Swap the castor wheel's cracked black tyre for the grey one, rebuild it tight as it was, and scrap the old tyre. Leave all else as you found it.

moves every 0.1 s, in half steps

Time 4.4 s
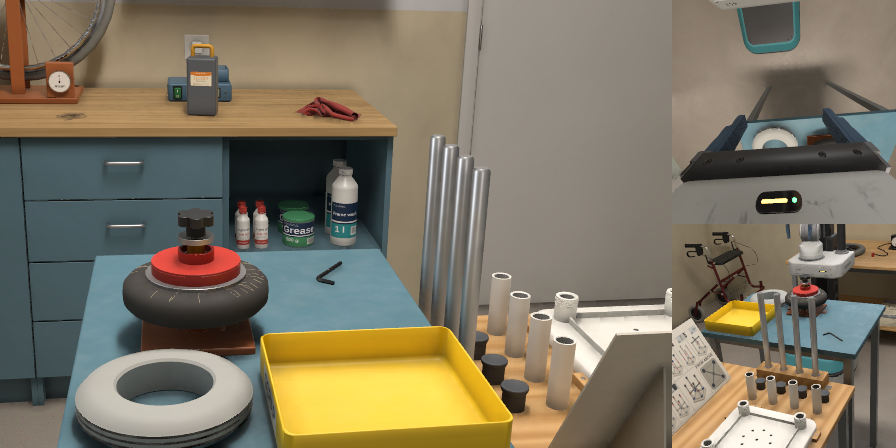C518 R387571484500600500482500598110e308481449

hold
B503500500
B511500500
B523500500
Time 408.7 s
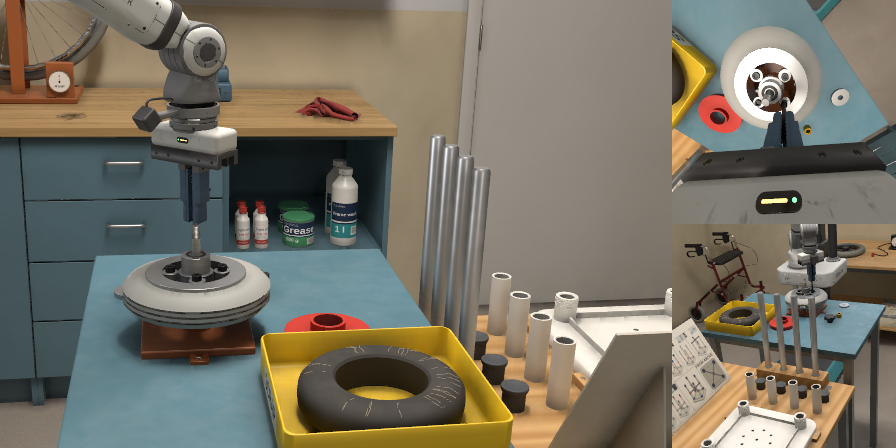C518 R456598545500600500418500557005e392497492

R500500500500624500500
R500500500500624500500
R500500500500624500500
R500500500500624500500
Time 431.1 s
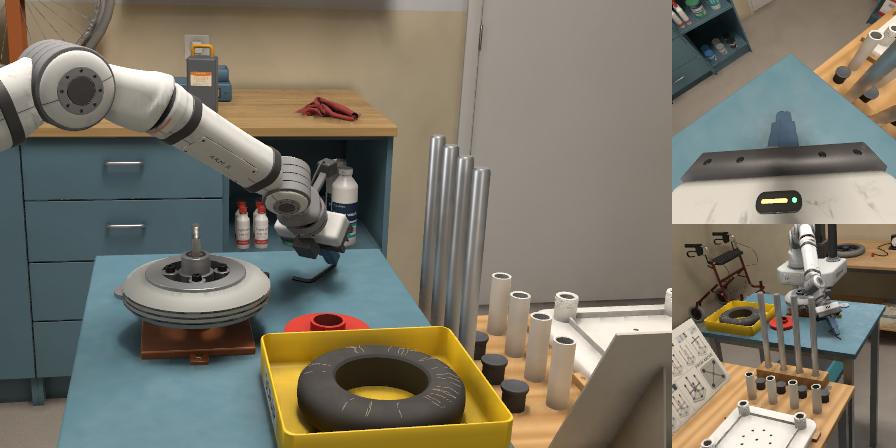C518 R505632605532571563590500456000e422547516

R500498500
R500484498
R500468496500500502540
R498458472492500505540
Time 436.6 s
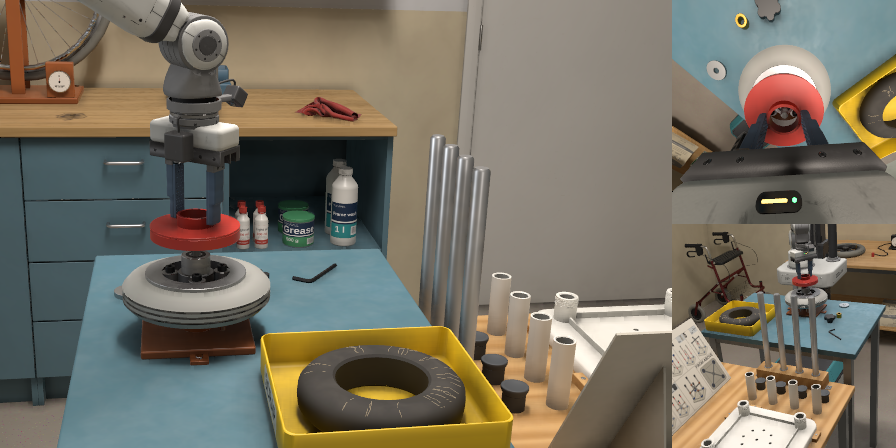C518 R457595537500600500590500456048e390495487

hold
hold
hold
hold
R500512500
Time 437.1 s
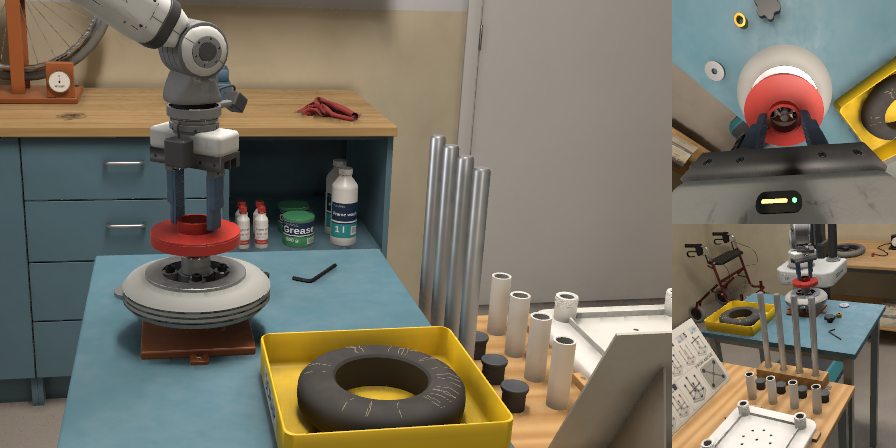C518 R457597537500600500590500456048e391495488

R500526500
R500540500
R500544498
R500536498
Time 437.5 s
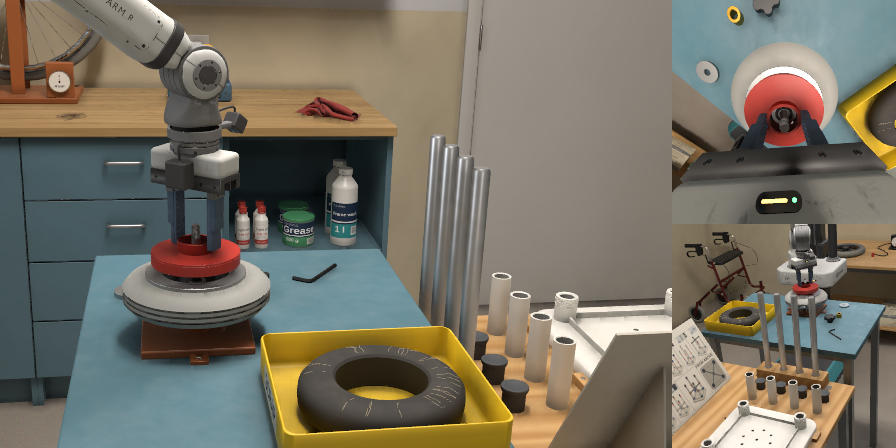C518 R457605536500600500590500456048e393497489

R500526500
R500518500
R500514500
R500520500
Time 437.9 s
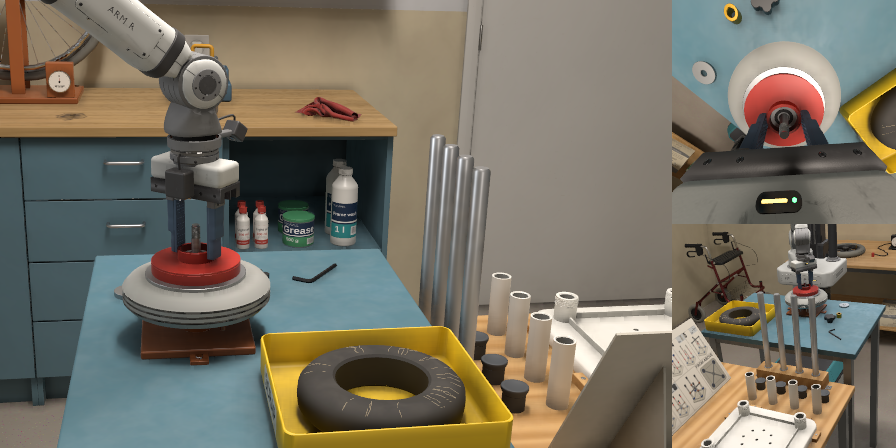C518 R457607537500600500590500456048e394498490

R500524500
hold
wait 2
R500528500
R500534500
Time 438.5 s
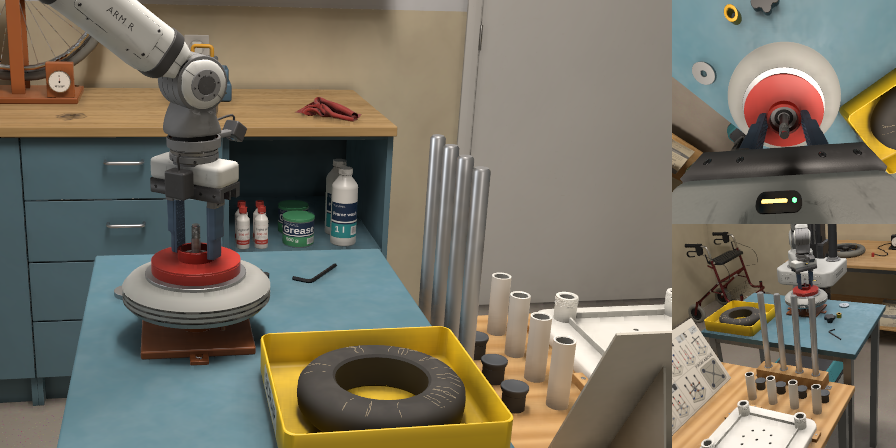C518 R457607537501600501590500456048e394498490

hold
hold
hold
R500514500
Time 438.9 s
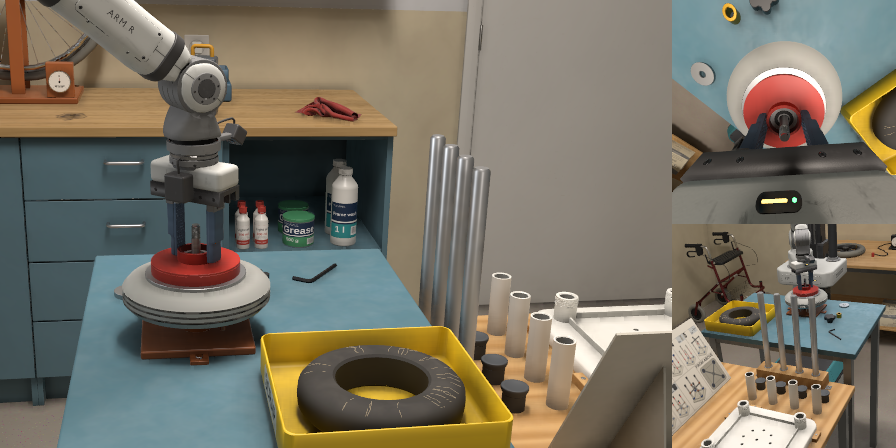C518 R457608537501600501589500455048e395498491

R500504500
R500500500
R500496500
R500494500
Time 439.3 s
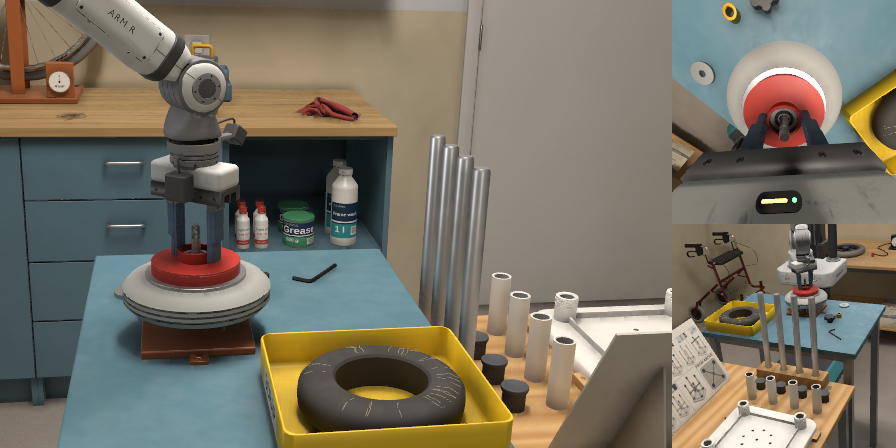C518 R457608537500600500590500456047e394498490

hold
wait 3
R500498500
hold
hold
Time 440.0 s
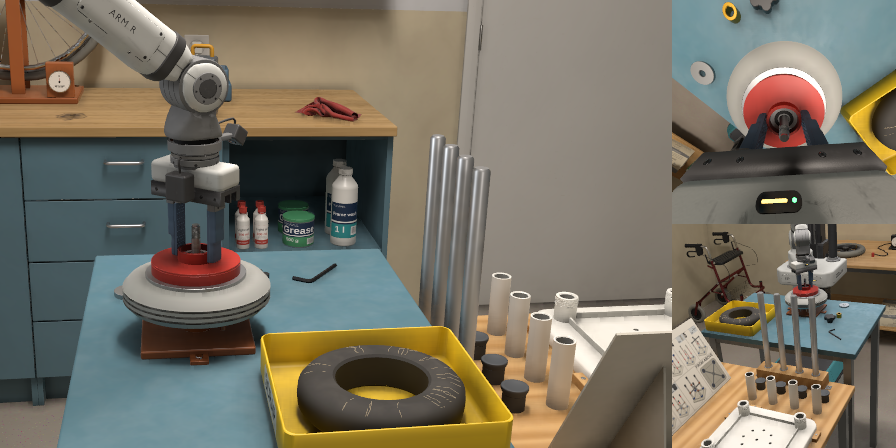C518 R457608537500600500590500456047e395498490

hold
R500500500
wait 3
R500500500500500500517
hold
hold
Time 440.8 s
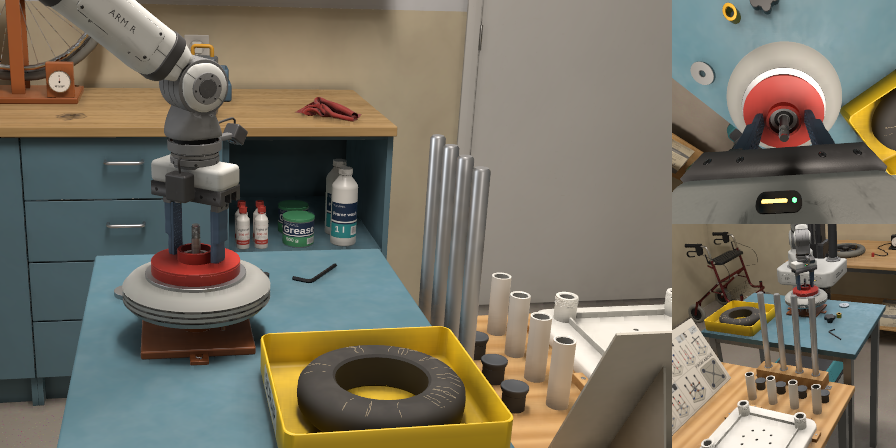C518 R458608537500600500590500456063e395498490

hold
R500494500
R498470498
R498446498
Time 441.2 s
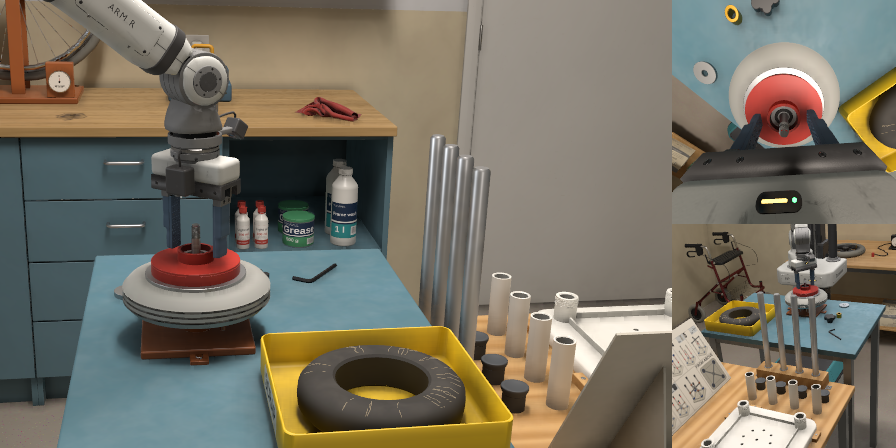C518 R457604537500600500590500456064e394497490

R498430498
R500434502
R501452510498498500500
R500474526498496500472
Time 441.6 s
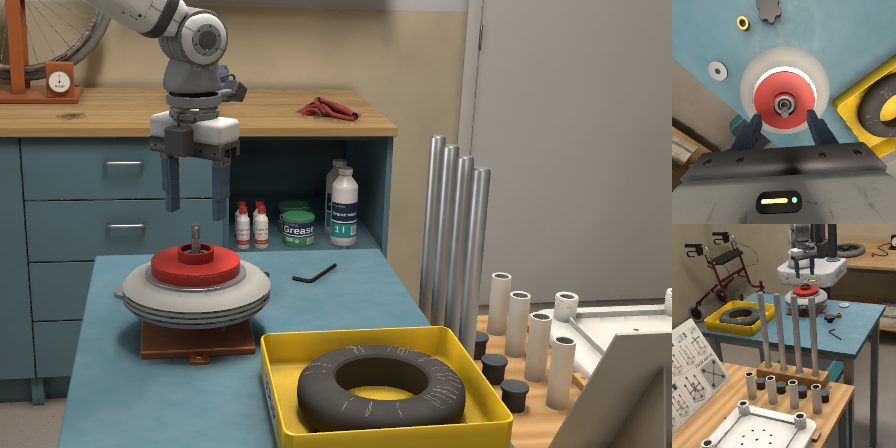C518 R457592538500600500590500456064e390494487

R500490556500490500500
R500500586500482502500
R500514610500478502500
R501530620500476500500
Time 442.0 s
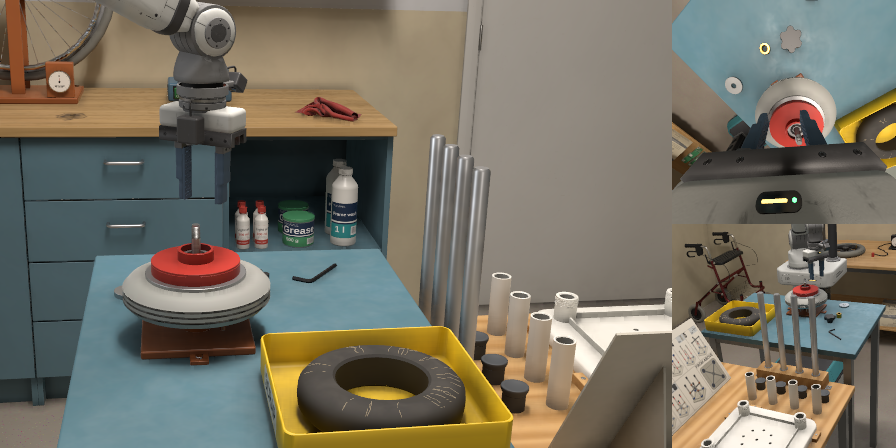C518 R458594556499600499595500468040e393500496

R501550616500476500500
R500570606502480500500
R500594586502484500500
R501608562502488500500
